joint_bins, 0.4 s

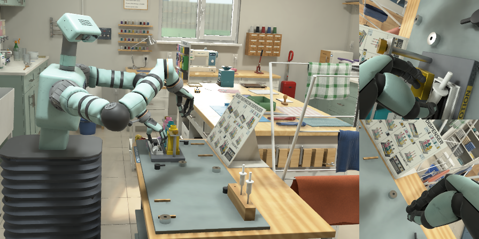R joints 59 73 -22 114 110 -102 61, 495 -263 272, 0 0 -100, 94 34 0, 0, tips 12 34 104, 20 39 105, 5 41 105. L joints 89 29 -85 117 78 -112 117, 422 -16 87, 12 27 -96, -92 39 0, 34, tips 12 -16 104, 20 -63 105, 5 -62 105. Torso joints 249. Base. Camera 209 -1785 631, 17 96 -24, 99 -16 5

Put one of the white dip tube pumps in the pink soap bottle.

128 128 128 128 128 128 128 0 128 128 128 128 128 128 128 128 128 118 128 122 125 112 136 122 70 128 123 128 128 133 128 128 134 128 128 128 128 128
